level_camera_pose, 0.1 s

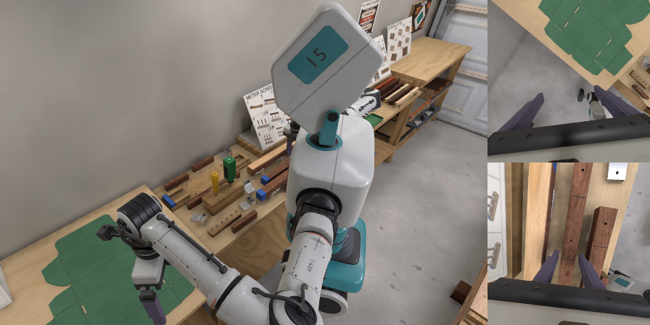R 249 967 1192, 1 100 0, 68 -1 -73, 50. L -184 662 339, 0 100 0, -2 0 100, 128. Base. Camera 1020, 0 64 77, 100 1 0
R562742548501600500568499427050 L454665335500600500498500600128 B500500500

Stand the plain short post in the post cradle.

R562748548500600500568500427050
